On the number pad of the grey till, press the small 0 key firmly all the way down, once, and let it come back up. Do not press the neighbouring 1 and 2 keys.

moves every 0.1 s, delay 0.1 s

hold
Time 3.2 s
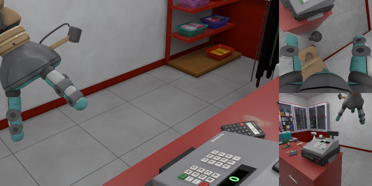C530 R464573363550585480482487402133t500420620i570540620m430540620e352481330

Rt500506503i497498501m503498501
Rt500524508i486492506m514492506
Rt500549507i472484508m528484508
Rt500568495i463479506m537479506
Rt500567482i470483503m530483503
hold
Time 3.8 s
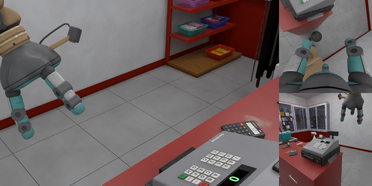C530 R464573363550585480482487402082t500460628i550529627m450529627e352481330

Rt500519489
Rt500506495i492496498m508496498
Rt500499500i494496494m506496494
Rt500497503i496498483m504498483
Ri500500473m500500473
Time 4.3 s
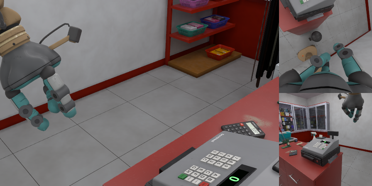C530 R464573363550585480482487402024t500503611i528516626m472516626e352481330

Rt500497503i505503475m495503475
Rt500497502i507504483m493504483
hold
Ri503502497m497502497
hold
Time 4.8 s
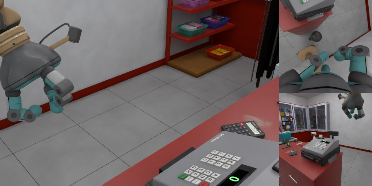C530 R464573363550585480482487402025t500498615i529517597m471517597e352481330

R504501503499498501500
R509502507497495501500
R518504514495490502500
R527507522493486503500
R533510526492485504500
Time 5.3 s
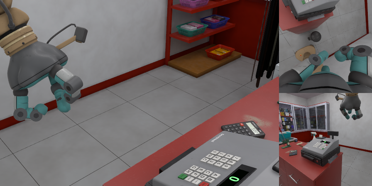C530 R468574366550585480490483402027t500497615i530517596m470517596e358479333

R535511528492484504500
R534512528492483504500
R533514527492483504500
R534515527492484504500
R534516527493484504500
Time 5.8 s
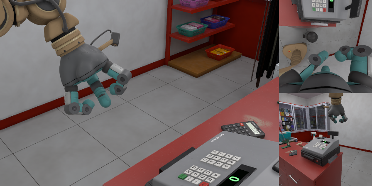C530 R486580381549585482521468408027t500497615i530517596m470517596e384477347

R534517526493483503500
R533517526493483503500
R532518525493483503500
R533519525493483503500
R533520525492484503500
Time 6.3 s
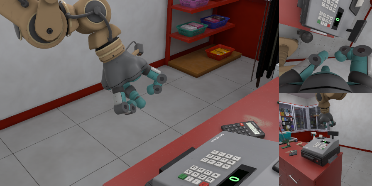C530 R504590395549586485550458424027t500497615i530517596m470517596e406482361

R533520525492484503500
R532521525493483503500
R532522524493483503500
R532523522492483502500
R532524522492484502500
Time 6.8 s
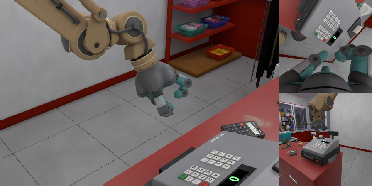C530 R522601409548587487572453450027t500497615i530517596m470517596e424494372

R531525521492484502500
R530526520492484502500
R530528519491484502500
R530529518491484502500
R528531516492484502500
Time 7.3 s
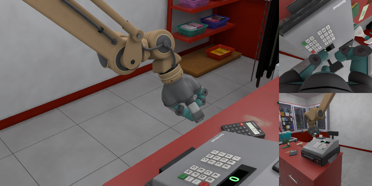C530 R539616420548587488585451482027t500497615i530517596m470517596e439512381

R525532512492484502500
R520529507492484502500
R515526503492484502500
R509520501493487502500
R504514499495491501500
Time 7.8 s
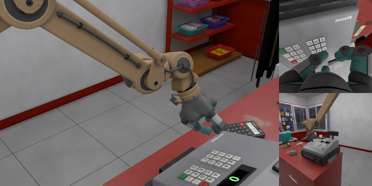C530 R551632426548587488587454516027t500497615i530517596m470517596e449530387

R502507499497495500500
R501503499
hold
hold
hold
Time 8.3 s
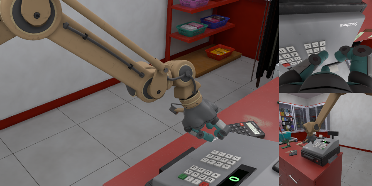C530 R553636426548587488586456526027t500497615i530517596m470517596e450534387

hold
hold
R499498499
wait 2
R500500500
hold
R500500500
R501504500
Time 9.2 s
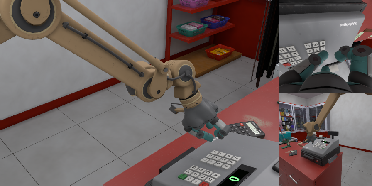C530 R553636426548587488586456526027t500497615i530517596m470517596e450534387

R503508500
R505512499
R505514499
R504515498
R503514497
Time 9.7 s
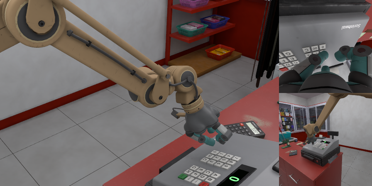C530 R555641426548587488586456526027t500497615i530517596m470517596e452539387

R502512497
R502509498
R501507498
R501506498t500501500
hold
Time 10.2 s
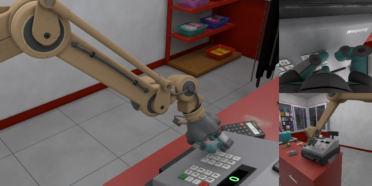C530 R556647424548587488586456526026t500499614i530517596m470517596e454543388

hold
R502502500t500496503
hold
R501499500t500495504
R498489502t500494505
R495477505t500493505
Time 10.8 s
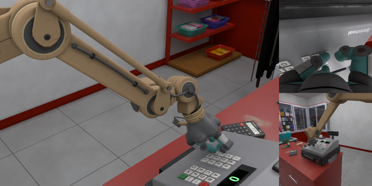C530 R556647424548587488586456526026t500501612i530517596m470517596e454544388

R490465507
R486458508t500499500
R484456508t500502499
R483457508
R483459507
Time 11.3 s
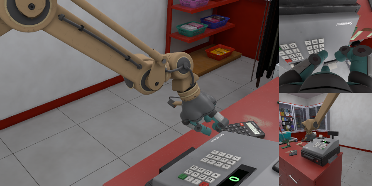C530 R550629428548587488586456526028t500496616i530517596m470517596e448529387

R483462506
R486471504
R491481503
hold
R499498500
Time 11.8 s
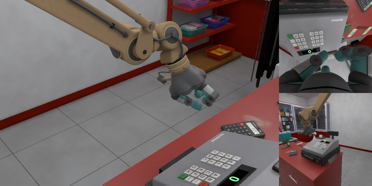C530 R543612431548587488586456526027t500497615i530517596m470517596e440515386

hold
hold
Rt500499501
Rt500487507i503502509m497502509
Rt500463513i515509522m485509522
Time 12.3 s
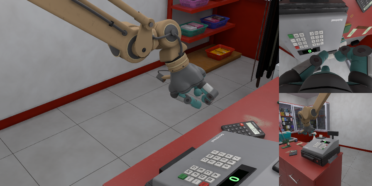C530 R542612431548587488586456526028t500497615i530517596m470517596e439515385

Rt500441509i531518524m469518524
Rt500436499i536521515m464521515
Rt500454494
Rt500472492
Ri506504498m494504498
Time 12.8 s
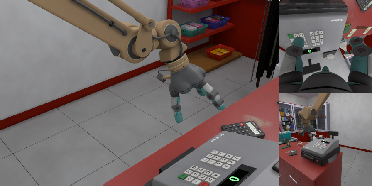C530 R542612431548587488586456526128t500428623i566538621m434538621e439515385

hold
hold
hold
hold
hold
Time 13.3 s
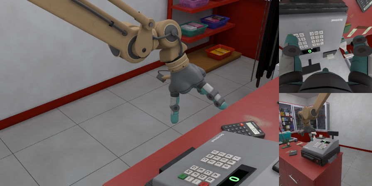C530 R542612431548587488586456526133t500420620i569540619m431540619e439515385

hold
hold
hold
hold
hold
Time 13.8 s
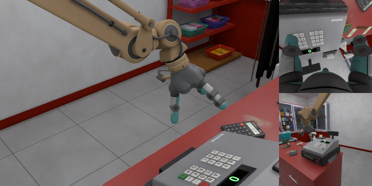C530 R542612431548587488586456526133t500420620i569540619m431540619e439515385

done
